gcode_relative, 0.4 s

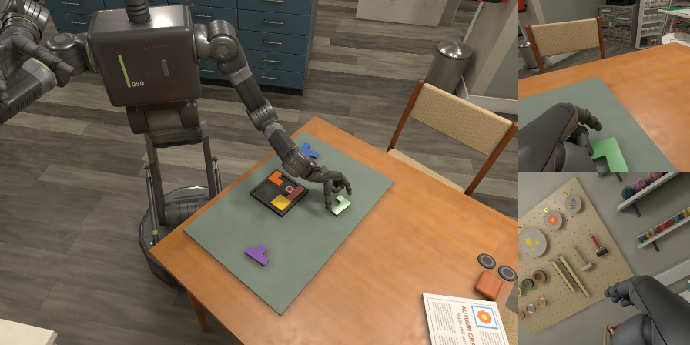R 442 -134 1395, 71 64 -28, 70 -69 18, 96, tips 15 -12 123, 21 106 124, 4 106 125, -13 107 122, -28 104 102. L 364 556 790, 47 27 -84, 50 -87 0, 60, tips 15 4 125, 15 -98 125, 6 -44 74, -10 -40 66, -22 -39 60. Base. Camera 1045 157 1751, -66 12 -74, 18 98 0

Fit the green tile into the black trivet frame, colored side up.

T2 G91 G1 X0.1 Y-0.2 Z-7.8 A0.0 B0.0 C0.0 S60.1
